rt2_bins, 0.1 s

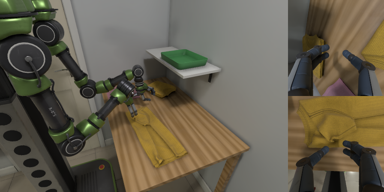R 434 -1 872, 21 2 -98, 12 -99 1, 34, tips 0 -26 145, 12 25 147, -12 25 147. L 621 152 857, 62 8 -78, -71 -35 -61, 34, tips 0 26 146, 12 -25 147, -12 -25 146. Base. Camera 269 -746 1457, 27 81 -52, 94 -33 -3

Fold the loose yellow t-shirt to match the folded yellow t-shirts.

0 126 137 126 125 128 136 185 128 128 128 128 128 128 128 128 128 125 126 126 116 137 146 186 128 128 128 128 128 128 128 128 128 128 128 128
